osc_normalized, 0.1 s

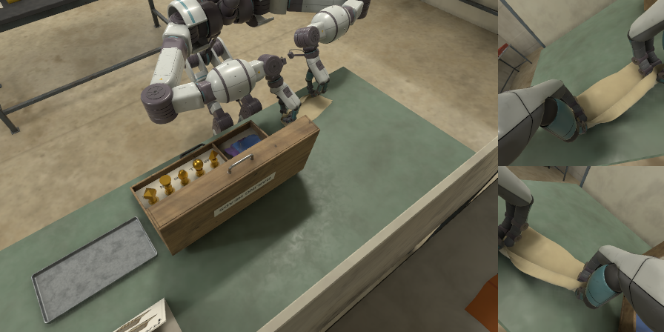R 635 -48 33, -15 -3 -99, 97 21 -15, 0, tips 22 50 151, 30 68 154, 6 66 153. L 591 148 35, -16 -3 -99, -97 -20 16, 0, tips 23 -50 152, 30 -68 154, 6 -64 152. Base. Camera 1421 -769 1056, -51 33 -79, 58 81 -4

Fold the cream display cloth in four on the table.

[-0.016, 0.000, -0.009, -0.010, 0.009, 0.002, 1.00, 0.000, 0.000, 0.000, 0.000, 0.000, 0.000, 0.000, 0.000, 0.000, -0.017, 0.002, -0.019, -0.008, 0.016, 0.004, 1.00, 0.000, 0.000, 0.000, 0.000, 0.000, 0.000, 0.000, 0.000, 0.000, 0.000, 0.000, 0.000]
